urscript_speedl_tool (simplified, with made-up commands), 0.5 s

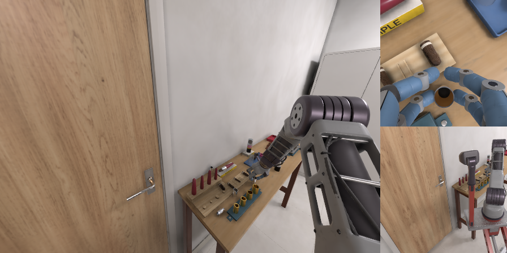R 408 577 657, -5 90 44, 99 0 13, 5, tips 18 -13 145, 18 8 144, -18 19 147, -18 -19 147. Base. Camera 617, 0 34 94, 100 0 0

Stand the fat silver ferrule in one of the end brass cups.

speedl(in_tool([0.011, -0.010, -0.061, 0.00, 0.00, 0.00]), a=5)
rq_move(255)
set_thumb([0.000, 0.000, 0.000])
set_index([0.000, 0.002, 0.000])
set_middle([0.000, 0.000, 0.000])
set_ring([0.000, 0.000, 0.000])
set_base([0.000, 0.000, 0.000])
